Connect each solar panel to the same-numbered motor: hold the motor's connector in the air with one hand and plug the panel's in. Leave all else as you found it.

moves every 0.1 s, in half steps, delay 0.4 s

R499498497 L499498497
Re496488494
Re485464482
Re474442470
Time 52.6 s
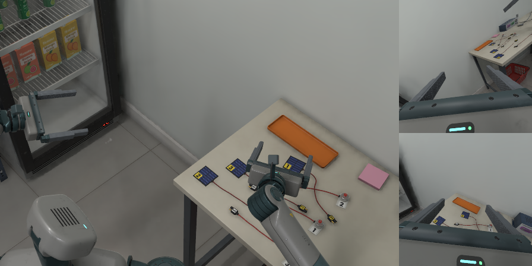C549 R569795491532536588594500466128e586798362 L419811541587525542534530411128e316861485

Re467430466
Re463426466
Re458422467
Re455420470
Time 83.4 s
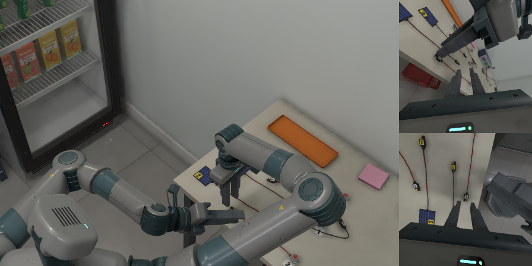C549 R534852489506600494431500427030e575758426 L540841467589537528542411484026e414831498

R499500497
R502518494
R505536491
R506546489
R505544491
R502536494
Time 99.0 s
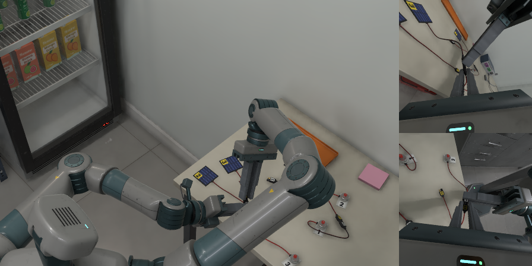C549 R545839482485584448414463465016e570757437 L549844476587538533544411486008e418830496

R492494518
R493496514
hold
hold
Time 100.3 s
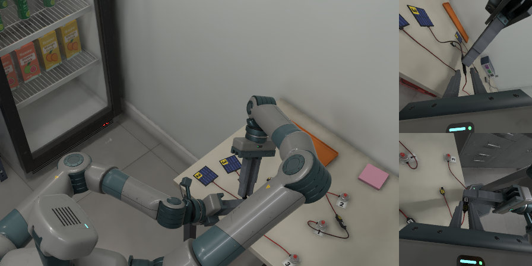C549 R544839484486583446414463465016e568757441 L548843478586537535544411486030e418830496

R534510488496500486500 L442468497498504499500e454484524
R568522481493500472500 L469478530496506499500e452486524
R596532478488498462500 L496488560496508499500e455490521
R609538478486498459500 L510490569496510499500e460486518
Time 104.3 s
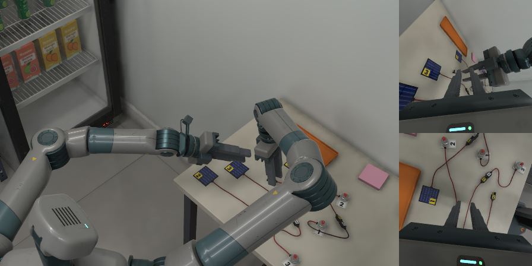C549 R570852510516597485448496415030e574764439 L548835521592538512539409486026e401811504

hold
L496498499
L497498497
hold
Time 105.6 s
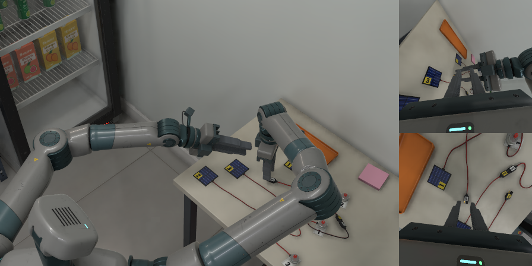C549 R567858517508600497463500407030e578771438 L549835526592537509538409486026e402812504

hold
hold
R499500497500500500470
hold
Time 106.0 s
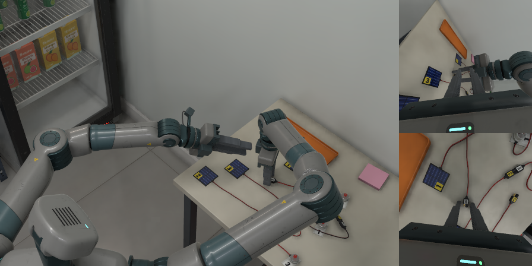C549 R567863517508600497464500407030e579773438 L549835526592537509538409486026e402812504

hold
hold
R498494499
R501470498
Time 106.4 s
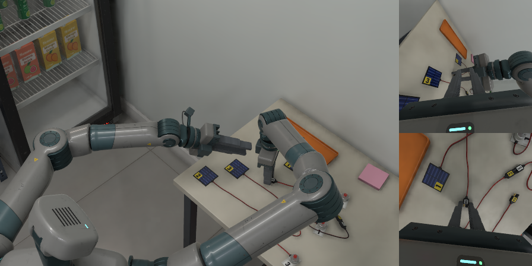C549 R567863517508600497464500407016e579773438 L549835526592537509538409486026e402812504

R503444497500502500500
R499436502501514504500
R494448506499528510500
R487466514497538514500
R485474518495542515500
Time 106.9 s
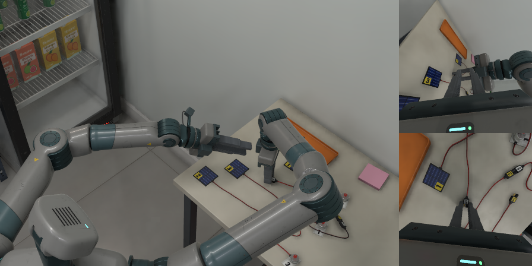C549 R568860517508600497464500407016e579772437 L549835526592537509538409486026e402812504

R483474518495542515500
R483474518497542516500
R483472518497542516500
R483474518499542516500
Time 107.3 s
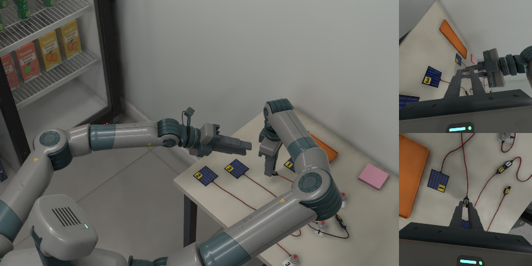C549 R567853519500600495448496415016e577770439 L549835526592537509538409486026e402812504

R483476518496542518500 L499500497
R483480518496544518500 L499502497
R483482519496544518500 L501508496
R483486519497544516500 L501510496
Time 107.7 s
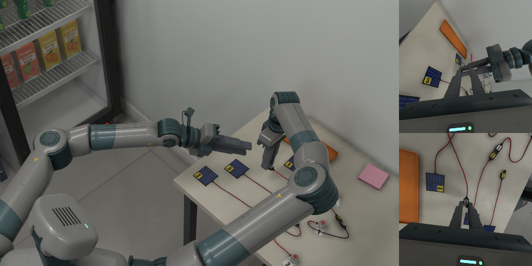C549 R564849522490599494429488430016e575769442 L549835525592537509538409486026e402812504

R485488520497542516500 L501512496
R485490520497542516500 L501512496
R485488520497542516500 L503514497
R485488520497542516500 L504514495
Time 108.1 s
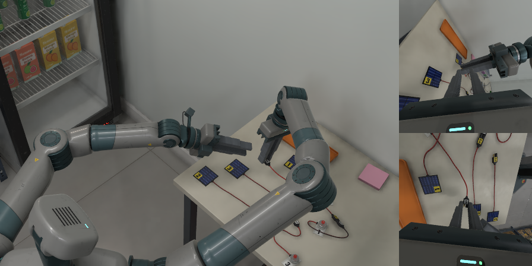C549 R562846526478598496416479450016e575769443 L549836526592537509538409486026e403813504

R485488520499544516500 L504514495
R485490520499542516500e502504505 L502512494
R489492513498530512500
L499502497
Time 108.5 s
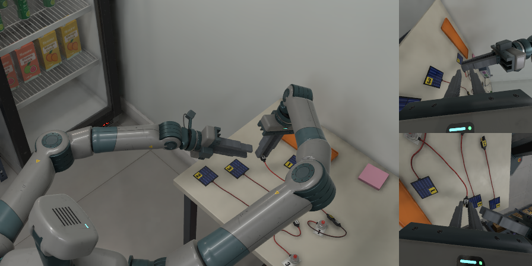C549 R559845529469595500409470473016e575770444 L550839526592537509538409486026e404815504

hold
hold
hold
hold
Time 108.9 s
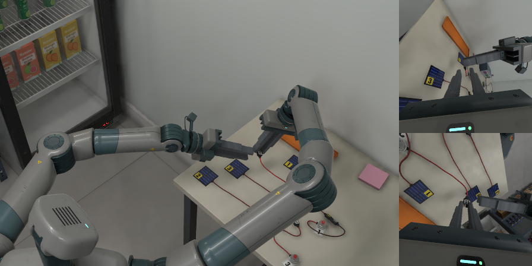C549 R558844532462593505408463491016e575770444 L551841525592537509538409486026e404816503

hold
L497496497
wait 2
L508498494499498502500
L519502494499498504500
L534508495
L540514499
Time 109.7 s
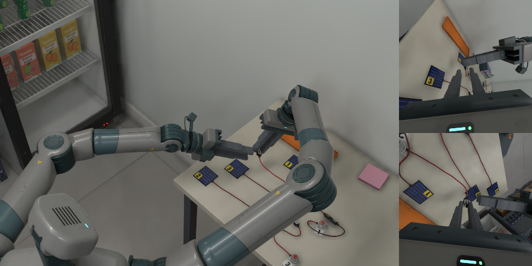C549 R558844532462592505408463491016e575770444 L551840525592537509538409486026e404816503

L544518500
L541518503
L529512501
hold
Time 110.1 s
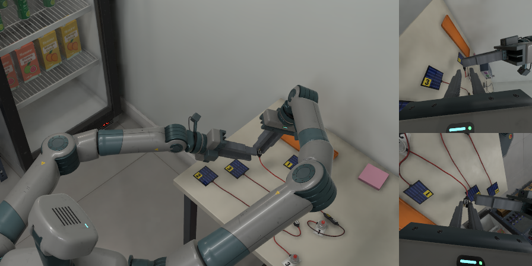C549 R558844532462592505408463491016e575770444 L555842525592539509540409487026e410816501

hold
hold
hold
L497496497500500500474
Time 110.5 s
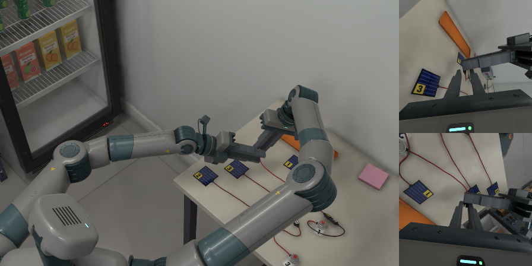C549 R558844532462592505408463491016e575770444 L561845526592539509540409487026e417820498

hold
hold
hold
hold
hold
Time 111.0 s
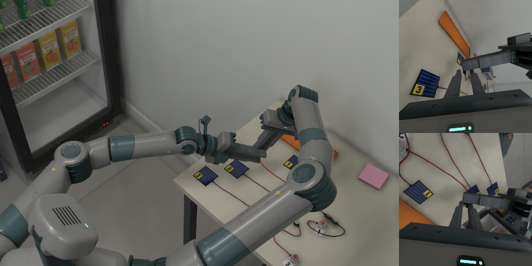C549 R558843532462592505408463491016e575770444 L561845526591539509540409487008e417820498

R496498499500500500511
hold
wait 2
R506480494 L497498497503500499500
R519448487499496497500 L497498497504502499500
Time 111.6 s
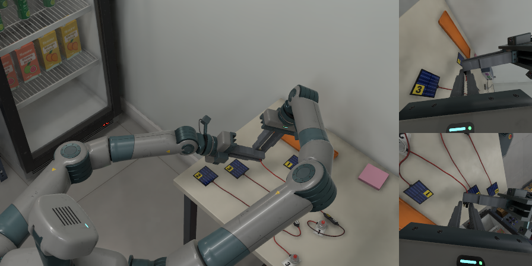C549 R558843532462592505408463491027e575771444 L561844526592539509540409487008e417820498

R529436472494490492500 L497498497513506498500
R524454453487480483500 L497498497526512498500
R519486437481472475500 L497498497539518496500
R516506429478466471500 L497500497544520496500
R517510425478464471500 L497502497546522497500
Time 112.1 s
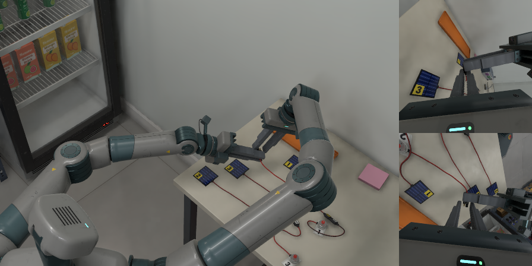C549 R560839532463593504408463490027e574769443 L561845526592539509540409485008e417820498

R519510426476464471500 L498500495546522497500
R519508426476464471500 L498500495546522497500
R518508428476466471500 L498500495546522495500
R514510429478466471503e482474502 L497500497546522495500
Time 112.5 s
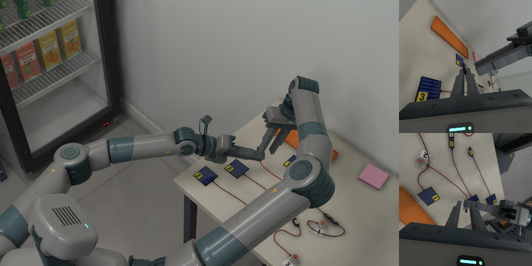C549 R563837522476596490406474479027e572764443 L561845526593536508536414463008e416824498

R509514429478466471500e480472502 L498500495546522495500
R500518430478464471500 L498500493546520497500
R494522430478464471500 L500500494547520497500
R489524433478466471500 L499502496547520497500
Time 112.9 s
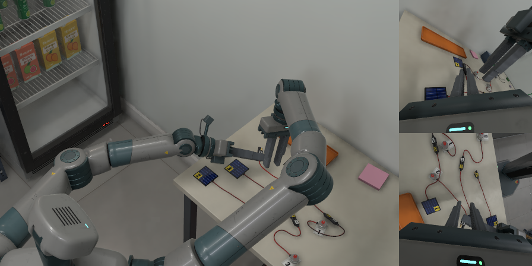C549 R567839510495597475409486462027e570760442 L561845526595532505528427438008e416830497

R487526432478466471500 L499500496547522497500
R487526434476466473500 L498502495546522497500
R487524434476466473500 L498500495546522497500e516510491
R487524434477466473500e489504526 L498502495546520497500e510494497
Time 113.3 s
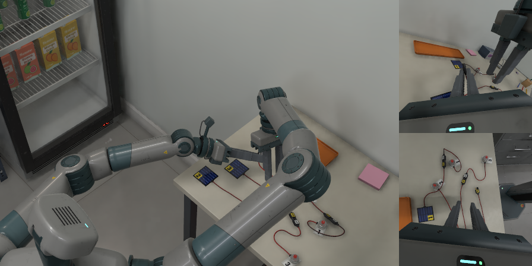C549 R567842499517592464416495445030e567755442 L561846525596529502518446418008e417834496

R486524436478466471500e493512527 L499502496547520497500e508474501
R488520447482472477500 L499502497539516498500e508470503
R492512468488482485500 L499498497525510500500
hold
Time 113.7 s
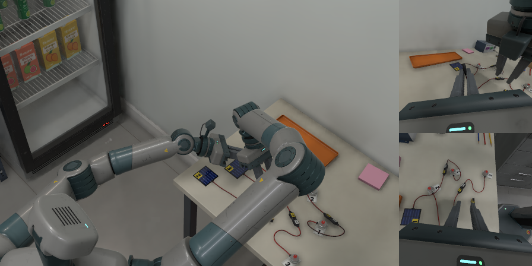C549 R565847488539582458428499430030e562752445 L562847525596528497506469405008e418837495

hold
hold
hold
R503518492
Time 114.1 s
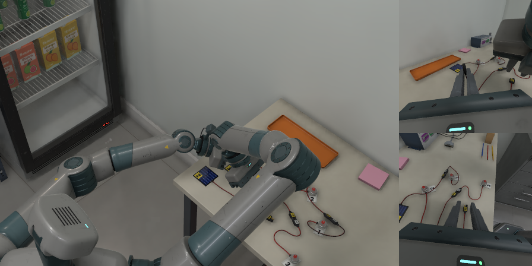C549 R564850481555572458440500420030e561753448 L562847525596528494497489401008e418832496

R506536489502498501500
R509548486
R506544489
R503536492
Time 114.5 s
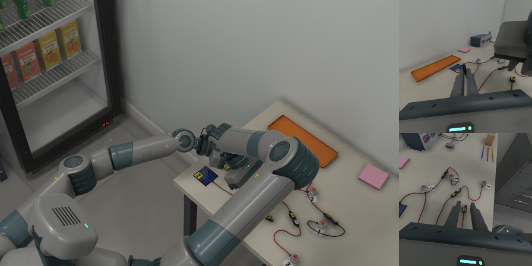C549 R564851480556572458440500420030e561753448 L562847525596528494497490401008e418832496

R499528496
hold
hold
hold
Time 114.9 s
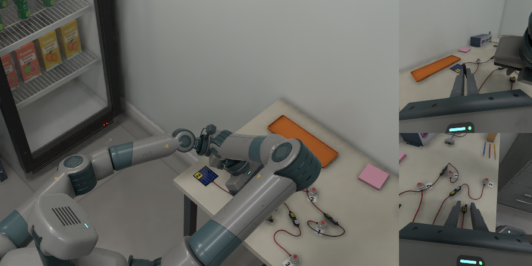C549 R565858479556572459441500420030e563757449 L562847525596528494497490401008e418832496

R499498497500500500470
hold
hold
hold
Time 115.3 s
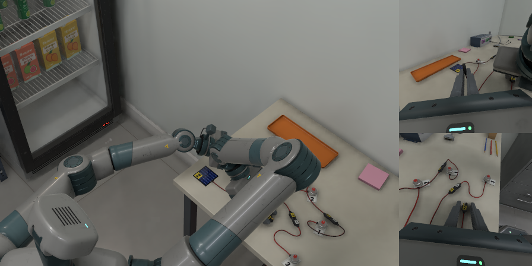C549 R566861478556572459441500420030e564758450 L562847525596528494497490401008e418832496

R498494499
R496468501 L497498497501502498500
R492444506502496501500 L498498495504502499500
R494440511505482504500 L497496490513506498500
R497456516507468504500 L496494486524512498500
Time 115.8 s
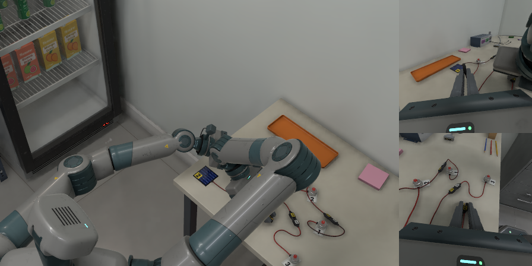C549 R566861478556572459441500419016e564758450 L562847525596528494497490401008e418832496

R502476520509456505500 L494496485532516498500
R501484522510452508500 L494498485534516499500
R500486523510452508500 L495496484537516498500e503496499
R499484523512452508500 L493496483537516498500e502494501
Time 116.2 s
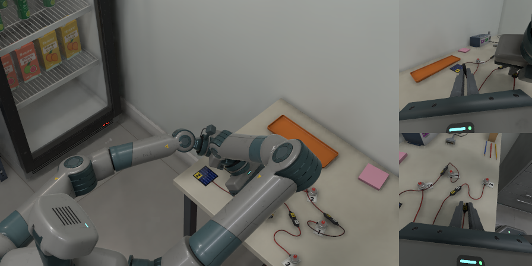C549 R565854480557574463445500417016e564754445 L562847524596528494495494400008e418833496

R499484523512452508500 L493496483537516498500
R499484523512452508500 L493496485537516498500
R499484523510452508500 L495496484535518497500
R497484522511452506500 L495496484535518497500
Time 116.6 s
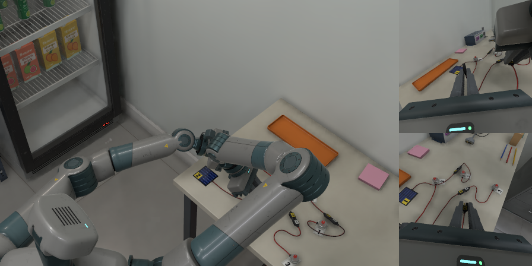C549 R565851484561577483469504405016e568754436 L561847522595528490486513402008e418833496

R495484521513452506500 L494498485534516499500
R495484521513452506500e555564419 L494498485536516500500e505492498
R495482521512452508500 L494498485537516498500e504490499
R495482521510452508500 L495496484537518498500
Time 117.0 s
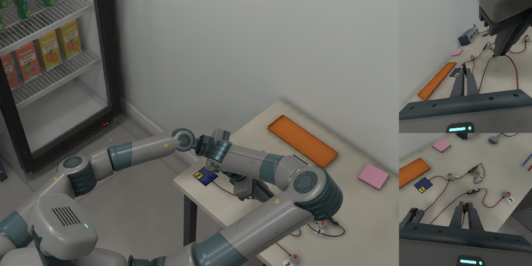C549 R566849488559581505496509400016e575758424 L561847520595530487477534409008e418833495

R493484521510452508500 L495498484537516498500
R487486519511450506500e538576420 L495498484537516498500
R485490514513450506500e520550416 L494498485537516498500
R480492510513452506500e510530415 L493498485537518498500
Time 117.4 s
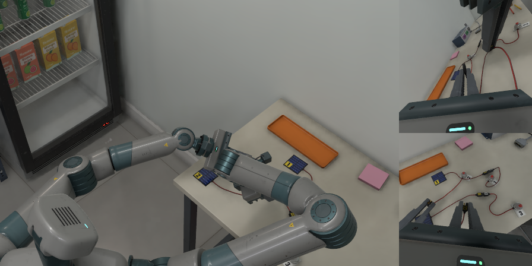C549 R565846492551582526523516404016e584769410 L560847518594532485469552420008e418832496

R479496506512452508500 L493496485534518499500
R478496503512452508500 L493498483534516499500
R480496504512452508500e494516420 L494498485534516499500
R478496503512452508500e491512427 L495498484537516498500
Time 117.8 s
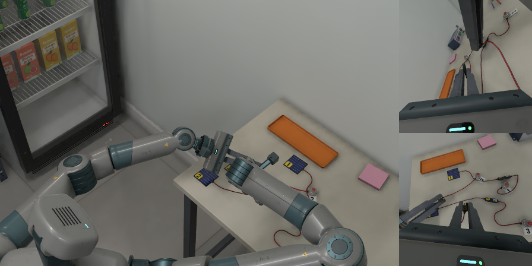C549 R564845495537582544548523415016e588778396 L560847515592534483463568436008e418832496

R478496503510452508500 L494498485537516498500
R477496500510452508500 L494498485537516498500
R477496500510452508500 L494498487537516498500
R477494500512452508500 L494496485535518497500
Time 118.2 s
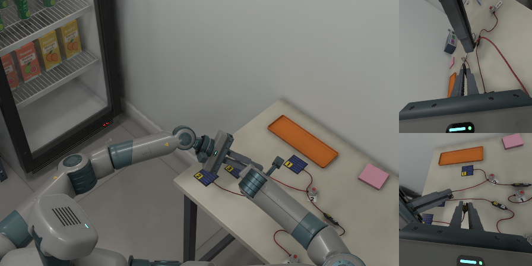C549 R560845496519580557568531434016e587781382 L559847513591537481458579455008e418831496

R478494501512452508500 L494496485537518498500
R479494499512454508500 L496498486534516499500
R485494499509466505500 L495498490523510500500
L496498494513506500500
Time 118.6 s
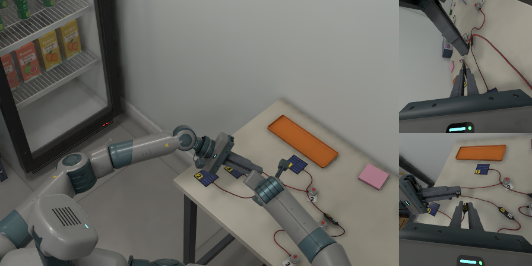C549 R557845496499577564582537457016e585780373 L559847511590540481456587477008e418830496

hold
hold
hold
hold
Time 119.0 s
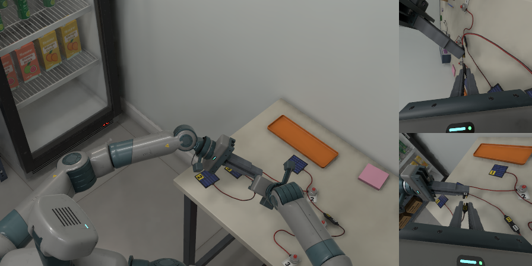C549 R554844496480573566588543479016e586785370 L558847509588543481456590496008e418829496

hold
R498498506
R500498513498500499500
R501498517
R501498517
R500498513
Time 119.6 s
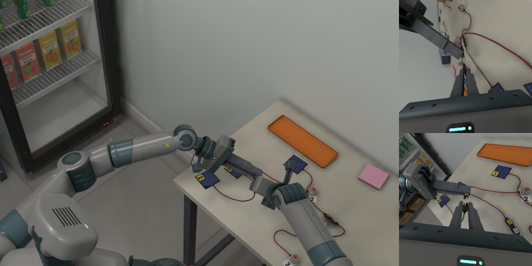C549 R554844497479573566588543481016e586785370 L558847509588543480456590497008e418829496

R499498510
R499498508
R501500511
R500500513
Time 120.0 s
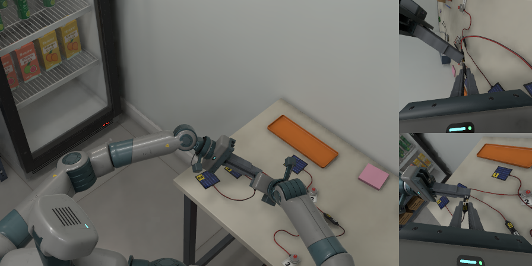C549 R554844500479573565588543480016e587786374 L558847509588543480456590497008e418829496

R501500515
hold
hold
hold
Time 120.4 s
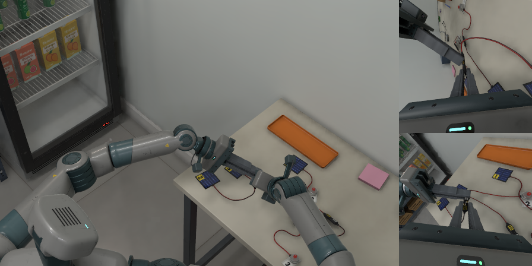C549 R554844501479573565588543480016e588787375 L558848510588543481456590497008e418829496

hold
R502500511
R502500520
R504502525
R506500527
R505500523
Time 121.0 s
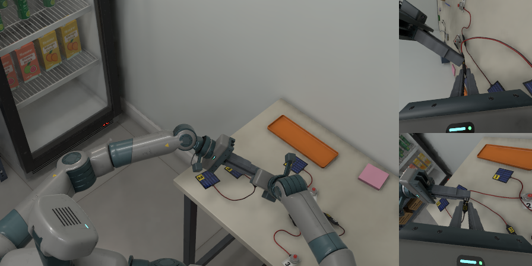C549 R554845502478574564588543480016e589788377 L558848511588543481456590497008e418829497

hold
R501498503
R499496491
R498494480
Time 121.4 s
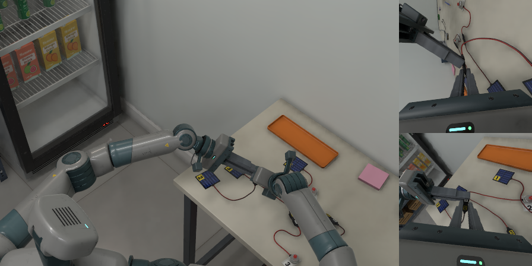C549 R555845505478574563588543481016e590790380 L558848512588543483456590497008e418828497

R496494475
R494496479
hold
hold
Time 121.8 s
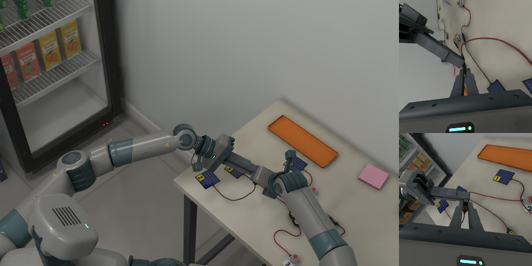C549 R555845504478574564588543480016e589788378 L558848511588543482456590497008e418829497

R496498494498498499500
hold
hold
hold
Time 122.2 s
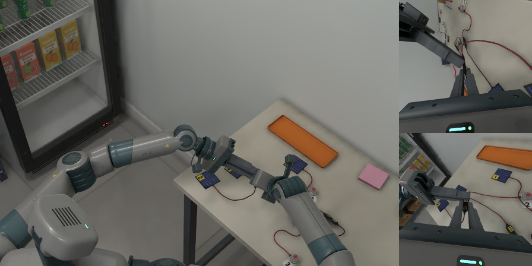C549 R555844502480573565588543480016e588787375 L558847509588543480456590497008e418829496

R496498499
R497498503 L499498504500498500522
hold
R497498501
hold
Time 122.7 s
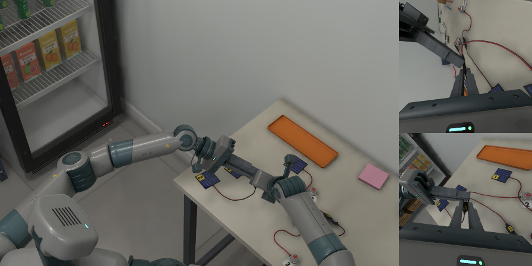C549 R555844502480573565588542480016e588787375 L558847509588543480456590497008e418829496

L492494499
R500498500501500498500 L462480506
R503502503502500494500 L432464515
R516512514502500482500 L431460517
R531522527503500467500 L452464511
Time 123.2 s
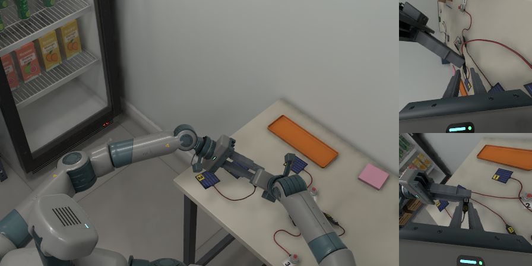C549 R555844502479574565588542480016e588788376 L558847509588543480456589496030e418829496

R545532536504500457500 L479474506
R552536541506500451500 L490480503
R552534541507500449500 L492482506
R547530537508500452500 L490482503
